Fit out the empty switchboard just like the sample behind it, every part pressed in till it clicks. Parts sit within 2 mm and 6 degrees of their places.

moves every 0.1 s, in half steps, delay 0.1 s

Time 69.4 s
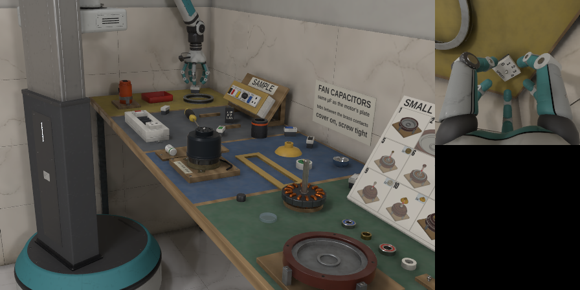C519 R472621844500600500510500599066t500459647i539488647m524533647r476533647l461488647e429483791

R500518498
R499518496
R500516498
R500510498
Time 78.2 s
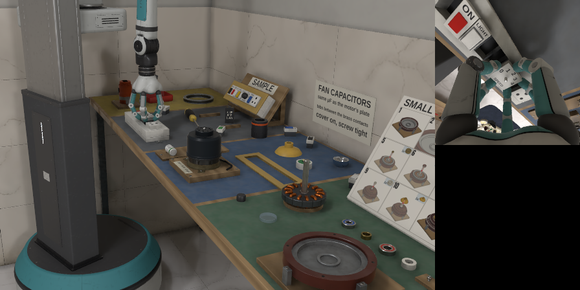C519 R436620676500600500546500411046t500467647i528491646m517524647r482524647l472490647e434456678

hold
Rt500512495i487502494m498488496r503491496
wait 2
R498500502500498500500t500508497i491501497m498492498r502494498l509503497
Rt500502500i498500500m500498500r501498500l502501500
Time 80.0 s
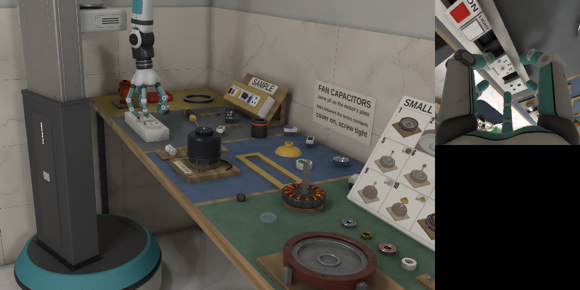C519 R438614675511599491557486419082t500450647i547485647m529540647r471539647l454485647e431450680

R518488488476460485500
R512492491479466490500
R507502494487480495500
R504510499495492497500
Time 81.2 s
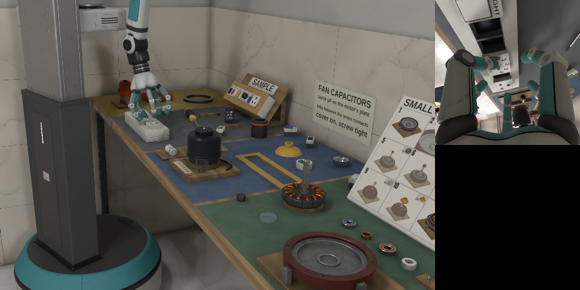C519 R440617674524595482575470442078t500461642i548484647m530541646r470541647l452484647e435457678

Rt500477507
Rt500474508
Rt500471508
Rt500468508
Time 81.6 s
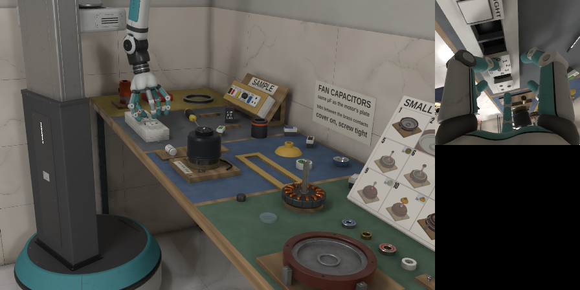C519 R440618674523596483576472441077t500462641i548484647m530541646r470541647l452484647e435457678

R510524492t500466507
R510512492t500465506
R509494494t500465505
R504460499497498497500
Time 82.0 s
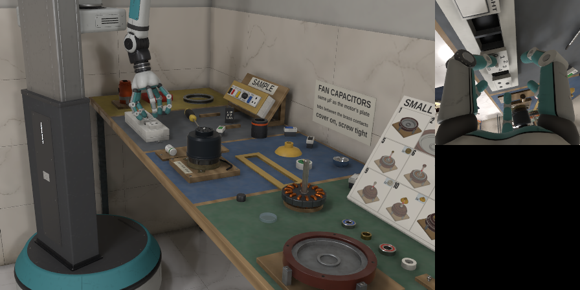C519 R442616673523596482575471441083t500454646i548484647m530541646r470541647l452484647e434455678

R497426505500498502500t500474501
R505404513503496505500t500501499i504499500m502503500r498503500l496499500
R515404530506488511500t500512499i507498500m504506500r496506500l493498500
R530430553506478511500t500511499i510497500m506508500r494508500l490497500
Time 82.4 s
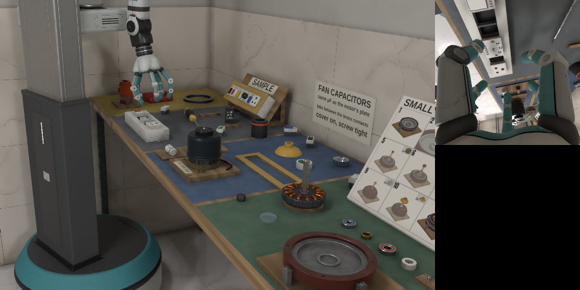C519 R443600674520597485578475443101t500429648i550484647m531542646r469542647l450484647e425440687

R545468574503468505500t500503499i511496500m507510500r493509500l489497500
R557492592500460500500t500495500i511496500m507510500r493510500l489496500
R564500605497456495500t500491500i512496500m507510500r493510500l488496500
R567500612496456489500t500489500i512496500m507510500r493510500l488496500
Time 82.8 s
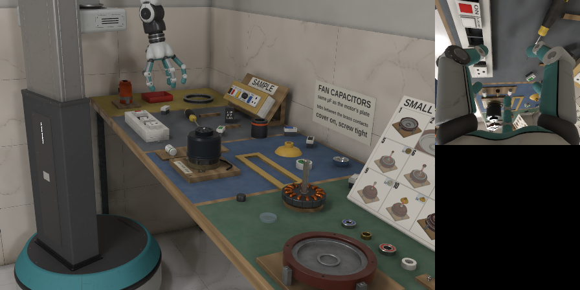C519 R453593692520598491591478465115t500434647i562480647m538553647r462553647l438480647e422432703

R566500615496456482500t500490500i511497500m507509500r493509500l489497500
R563500613496456472500
R563502613496460464500
R563502613500462463500
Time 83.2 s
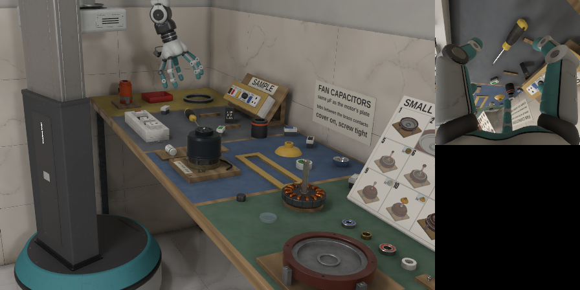C519 R468593717537593496593463497138t500423647i574476647m546562647r454562647l427476647e429433718

R565500611501464467500
R567500610502466473500
R567500610503470483500
R567500610502472491500
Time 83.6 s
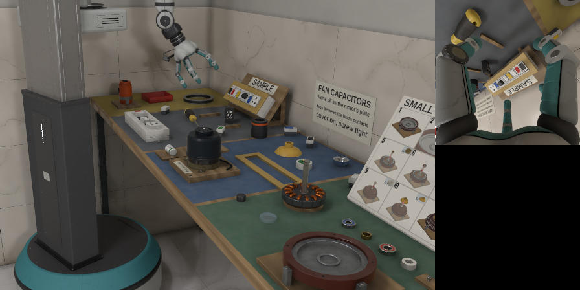C519 R483593742556583508580444520140t500423647i574476647m546563647r454563647l426476647e436439733

R567500610501474496500
R564500607500476498500
R563498603500478498500
R553498587500482500500
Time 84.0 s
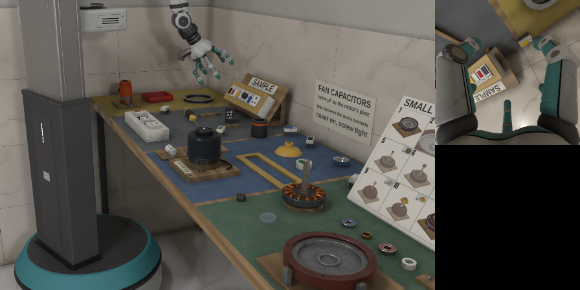C519 R498593767555581518573442535140t500423647i574476647m546563647r454563647l426476647e437444745

R541496567500486500500
R526496544499492504500
R513498522496496509500
R506498507496498509500
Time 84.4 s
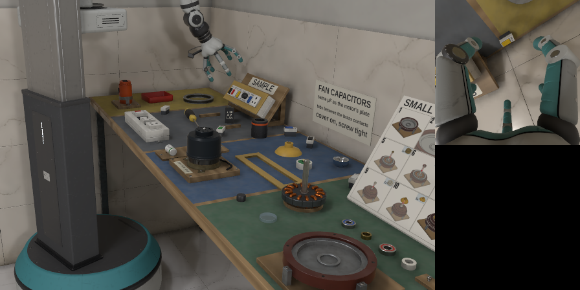C519 R505593780552582522571444542140t500423647i574476647m546563647r454563647l426476647e438447751

hold
hold
hold
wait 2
R497498497
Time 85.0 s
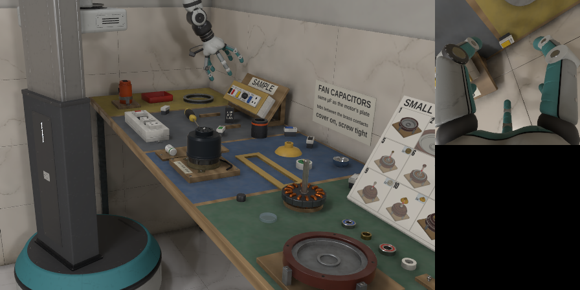C519 R506593781549585521573447543140t500423647i574476647m546563647r454563647l426476647e437447751

hold
hold
R500500498
R498508500499498504500
R497522507494498511500
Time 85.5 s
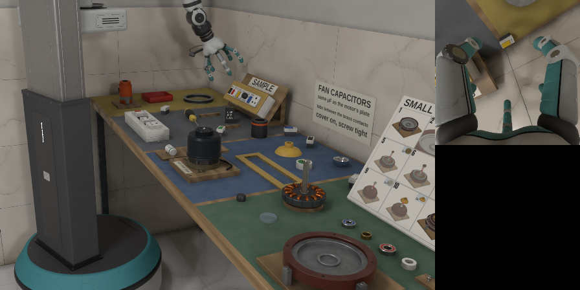C519 R506593781549585521573447543140t500423647i574476647m546563647r454563647l426476647e437447751

R496548517487494523500
R494570528483490536500
R493578532480488547500
R495578532479488554500
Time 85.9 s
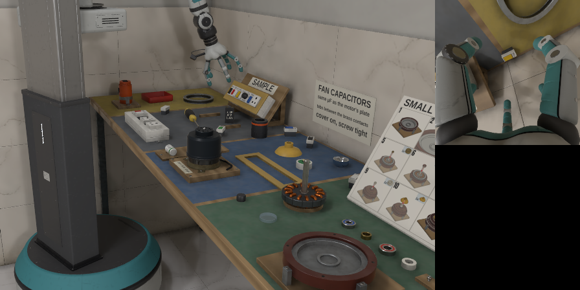C519 R505604784532593515578465551140t500423647i574476647m546563647r454563647l426476647e442455755

R494572530481490553500
R493566524484490548500
R495552513491492533500
R497536505497498515500
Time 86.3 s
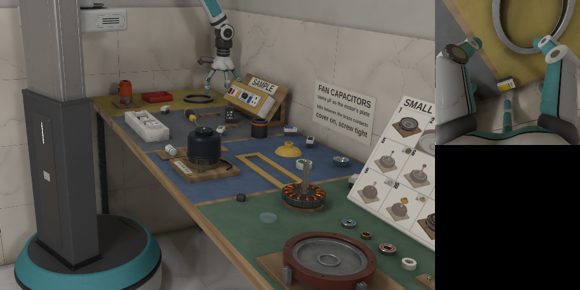C519 R503621791493600501580505560140t500423647i574476647m546563647r454563647l426476647e451477762

R498522498
R500518498500500500500
R500514500
R500508500
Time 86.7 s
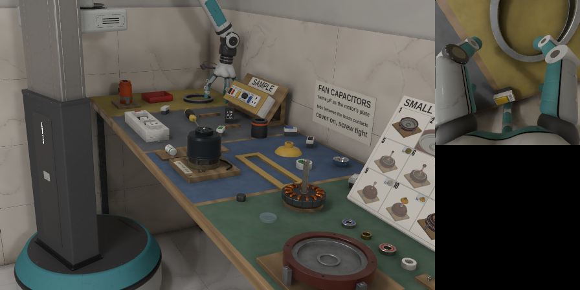C519 R502627791486599499579512561140t500423647i574476647m546563647r454563647l426476647e453486763

R498502498
R495498497
R493496495
R493498495
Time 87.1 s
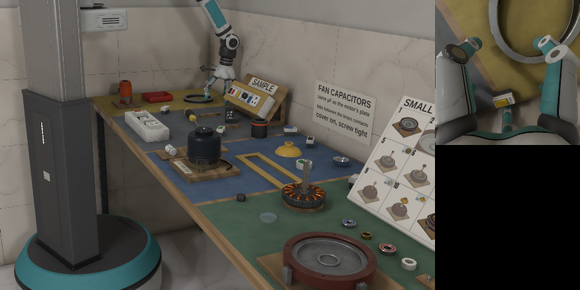C519 R502629791486599499578511561140t500423647i574476647m546563647r454563647l426476647e453487763

R493498497
R493498497
R489498496
R484498493
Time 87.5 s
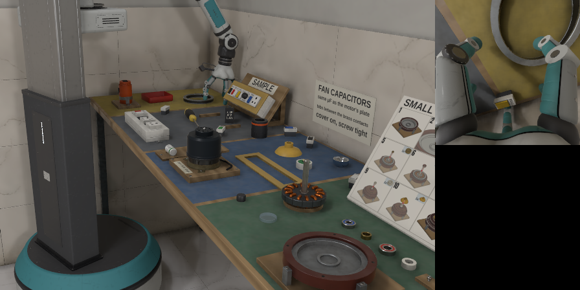C519 R501629791486599499578511561140t500423647i574476647m546563647r454563647l426476647e453486763

R479498490
R478498491
R478498491
R479498490
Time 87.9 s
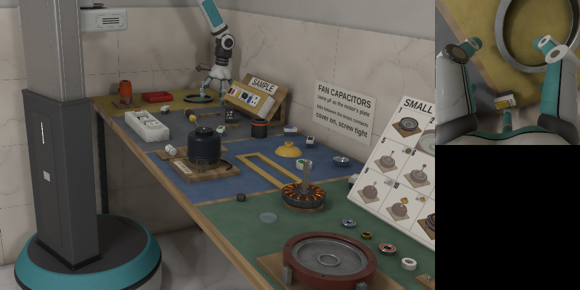C519 R497629789486599499579511561140t500423647i574476647m546563647r454563647l426476647e452483763

R484498493
R489498496
R498498498
R504500499
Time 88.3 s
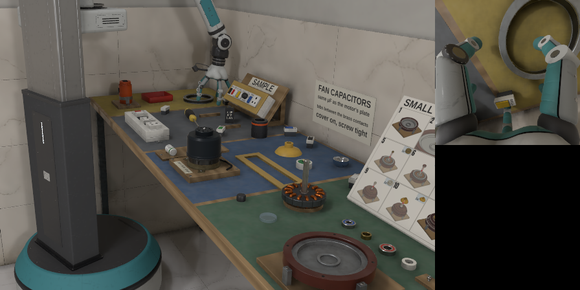C519 R494628788486599500579511561140t500423647i574476647m546563647r454563647l426476647e452481763

R506500501
R507498503
R504498501
hold
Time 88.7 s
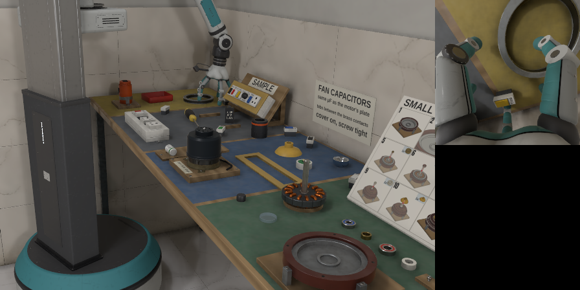C519 R495629788486599499578511561140t500423647i574476647m546563647r454563647l426476647e452482763

R500498498
hold
Rt500501500
R500492498t500505500i497501500m498497500r502498500l503501500
R500486498t500508500i493502500m496494500r504495500l506502500
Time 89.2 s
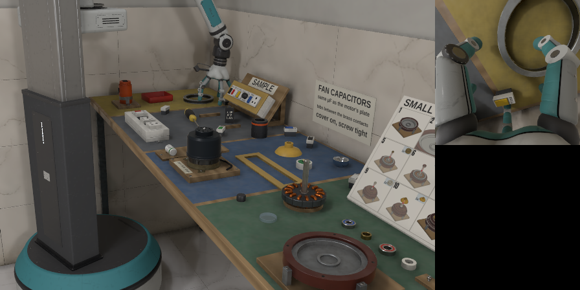C519 R495629788486599499578511561139t500423647i574476647m546563647r454563647l426476647e452483762

R500476498t500510500i490503500m494492500r506492500l509503500
R500466500t500508500i489503500m493491500r506491500l511503500
R502460500500502498500t500506500i489503500m493491500r506491500l511503500
R502462498i489503500m493491500r506491500l511503500
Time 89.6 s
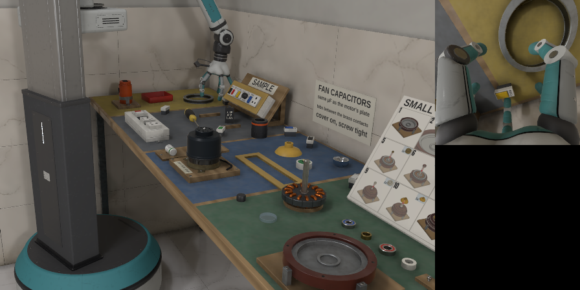C519 R496623789487599500579511561118t500433647i564479647m540554647r460555647l436479647e451479762

R503472497500504500500t500504500i489504500m493491500r507491500l511503500
R505486497500506498500t500506500i489504500m493490500r507491500l511504500
R508496498500506498500t500507500i489504500m493490500r507491500l511504500
R508498498500506498500t500508500i489504500m493490500r507491500l511504500
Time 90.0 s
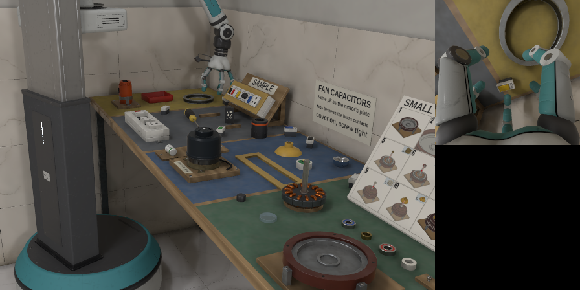C519 R497618788488599500581510558097t500439647i551483647m532544647r467545647l448483647e450474761

R509498496499506496500t500508500i488504500m493490500r507490500l511504500
R511498496499506496500t500509500i495502500m497496500r507491500l507502500
R512498497499508496500t500510500i495502500m497496500r503495500l506502500
R512498497501508496500t500511500i497501500m498497500r503496500l504501500
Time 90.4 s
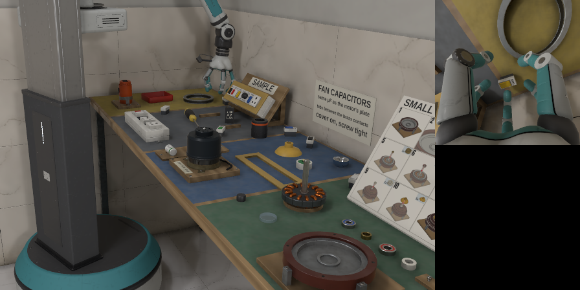C519 R499618788490599499584509554075t500449647i541487647m525534647r475534647l459487647e450474761

R512498497501508496500t500502499i497501499m498498499r502498499l503501499
R510498498499508494500t500504499i491502498m495493498r505493498l508503498
R510498498499508494500t500503500i499500500m499499500r500499500l501500500
R512498497499506496500t500505500
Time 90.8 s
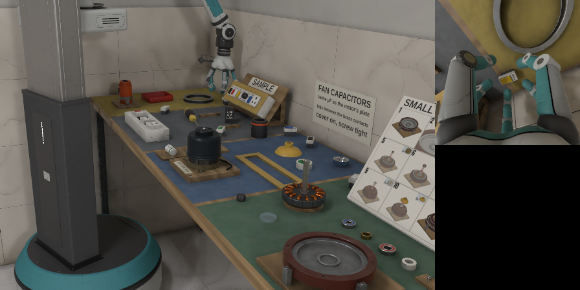C519 R502618788494600500587506548063t500456646i535489646m522530646r479530646l465489646e450474760

R511498496499506496500t500502500i502499501r499502501l498499501
R509498496501508496500t500502500i502499500r499502500l498499500
R510498498501508496500t500502500i501500500l499500500
R510498498499508496500
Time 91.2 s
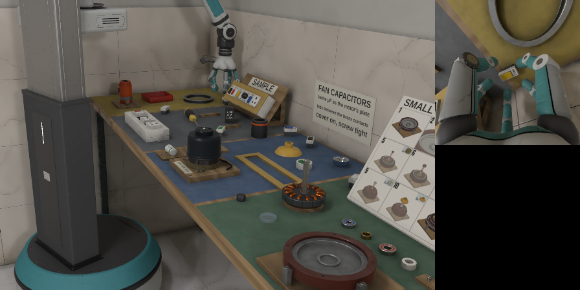C519 R505618787497600500590503543062t500460647i537488647m523531647r477531647l463488647e451475760

R510498498499506496500
R507498496500504498500
R505498497500504498500
R505498497502504498500
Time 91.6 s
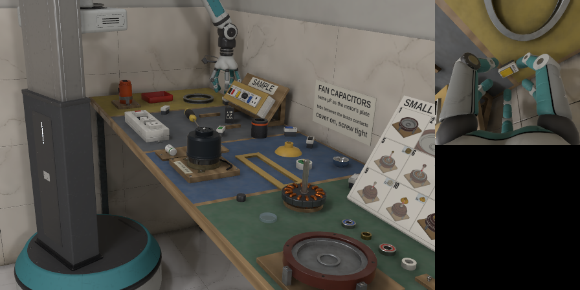C519 R507618787498600500592502539062t500461647i537488647m523531647r477532647l463488647e451475760

R504498499
R502498500500502498500
R500502498
R500506498
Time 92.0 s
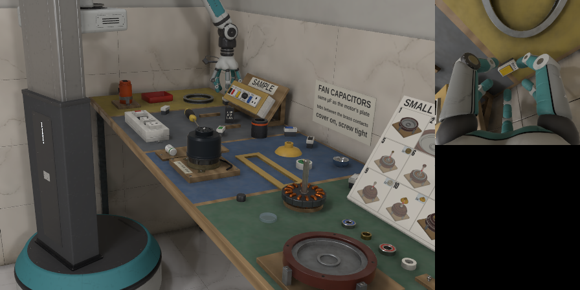C519 R508618787500600500593500538062t500461647i537488647m523531647r477532647l463488647e451475760

R500508498
R500510498
R498508498
R498504498
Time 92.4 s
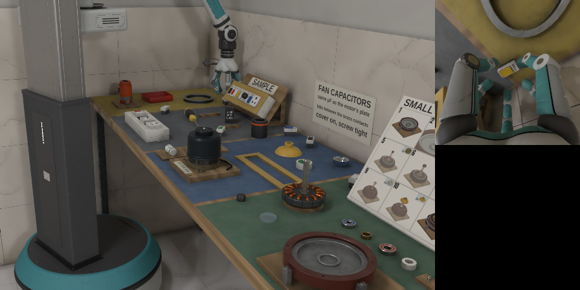C519 R509621787500600500593500538062t500461647i537488647m523531647r477532647l463488647e452477760

hold
R498500498
hold
hold
R500500500500504500500t500501500i499500500m500499500l501500500
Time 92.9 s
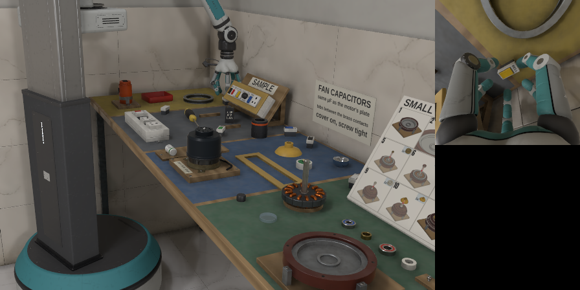C519 R508621787500600500593500537062t500461647i537488647m523531647r477532647l463488647e452478760

R500504502500508500500m499499500r501499500
R500510502500508500500t500504498i494502498m496495498r504495498l506502498
R500518502500508500500t500501500i499500500m499499500r501499500l501500500
R500522500t500501500i498501500m499499500r501499500l502501500
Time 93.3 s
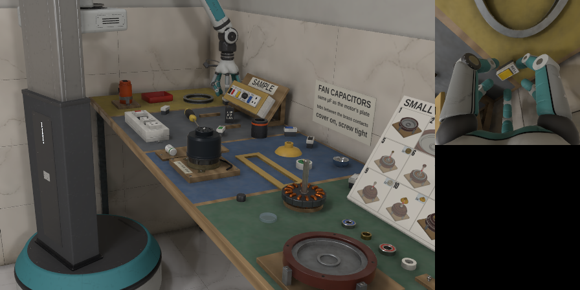C519 R509623787500600500595500533057t500463646i535489646m521529646r479530646l465489646e452479760

R500520498t500503500i496501499m497496499r502496499l505501499
R500512498t500499500i500500501m500500501r500500501l500500501
R498506498t500500501m501501501
Rt500499501m502503501r499502501l497499501
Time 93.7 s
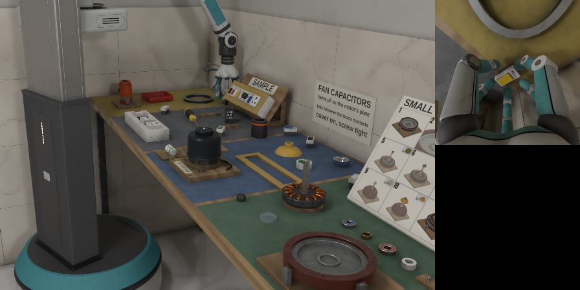C519 R509627787500600500595500531053t500464646i533489646m520527646r479528646l468489646e453483761

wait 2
Rt500502500i498501500m499498500r501498500l502501500
Rt500506500i494502500m497496500r503496500l505502500
hold
Rt500506500i494502500m497496500r503496500l505502500
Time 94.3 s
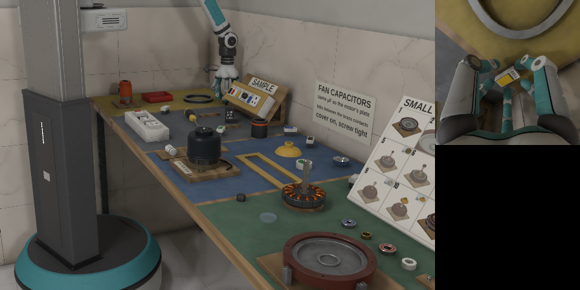C519 R509627787500600500595500531055t500465647i534489647m521529647r479529647l466489647e453483761

Rt500506500i494502500m497496500r503496500l505502500
Rt500506500i499500500m497496500r503496500l501500500
Rt500506500i499500499m497496500r503496500
Rt500506500m497496500r503496500
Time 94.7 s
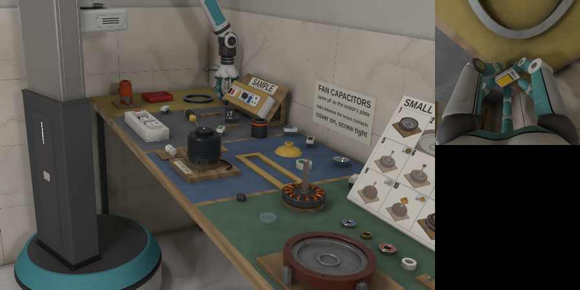C519 R509627787500600500595500531040t500473647i528491648m517524647r483523647l470491647e453483761

Rt500506500m497496500r503496500
Rt500506500m497495500r503496500
Rt500506500m497495500r503495500
Rt500506500m497495500r503495500
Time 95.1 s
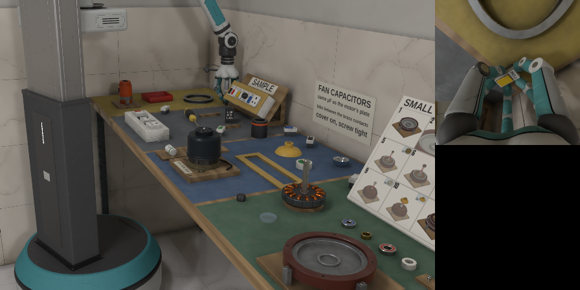C519 R509627787500600500595500531029t500480647i529491647m514519647r486519647l470490647e453483761

Rt500501499m499499499r502497499
Rt500504497i494502498m496495497r503496497l507502498
Rt500508495i489503496m494491494r506492494l511503495
Rt500511494i486504494m492489493r507490493l514504494
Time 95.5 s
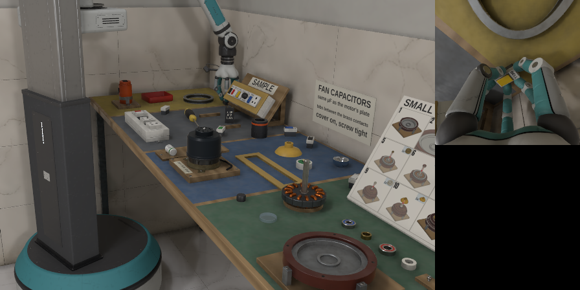C519 R509627787500600500595500531025t500482647i529491647m513517647r488517647l470490647e453483761

R500496500t500510495
R498482500502500498500m494490494
R494462499503500495500r505491495
R480428504506504489500m495490495
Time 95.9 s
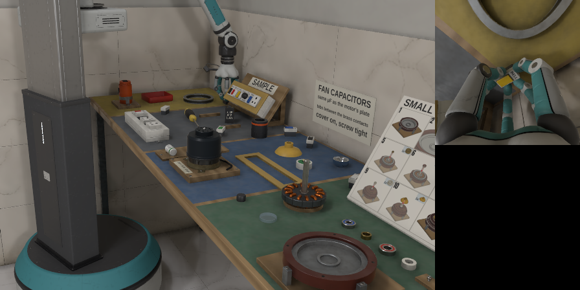C519 R509626787500600500595500531022t500483647i527492646m511516646r489516646l471491646e453482761

R463402510510510481500
R440406517517516476500
R419426524523520473500
R417448522523520473500
